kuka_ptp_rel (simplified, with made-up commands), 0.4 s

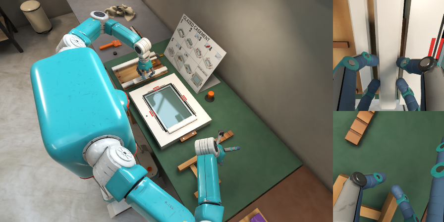R joints 40 75 -53 126 -133 73 -14, 442 -348 119, 47 -7 -88, -19 -98 -2, 16, tips 0 -14 123, 90 0 114, 0 15 123, -95 0 110. L joints 48 65 -59 123 -108 86 25, 358 278 89, 0 0 -100, 75 -66 0, 39, tips 0 24 122, 28 0 123, 0 -28 123, -26 0 123. Torso joints 535. Base. Camera 92 -493 967, 25 47 -85, 89 -46 1

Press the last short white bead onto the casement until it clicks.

R: PTP_REL {A1 0.00, A2 0.00, A3 0.00, A4 0.05, A5 -0.02, A6 0.04, A7 0.04}
R: GRIP(15.3)
L: PTP_REL {A1 3.06, A2 -8.85, A3 -2.25, A4 -6.44, A5 -2.35, A6 1.51, A7 0.60}
L: GRIP(24.3)
